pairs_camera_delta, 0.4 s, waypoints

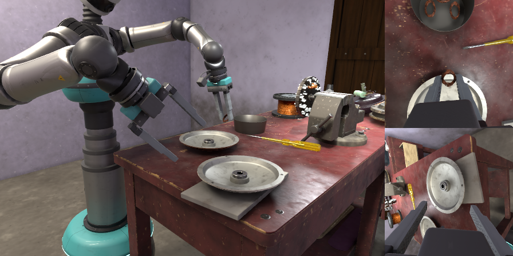R -13 21 569, 63 59 52, -62 77 -13, 80. L 120 -41 999, 23 91 33, 76 4 -65, 26. Camera 313, 0 -96 -27

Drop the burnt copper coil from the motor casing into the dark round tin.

R: rotation rx=+0.1 ry=+0.0 rz=+0.1 | L: position x=+93 y=-35 z=+107 rotation rx=-6.4 ry=+3.4 rz=-4.5 grip=-5
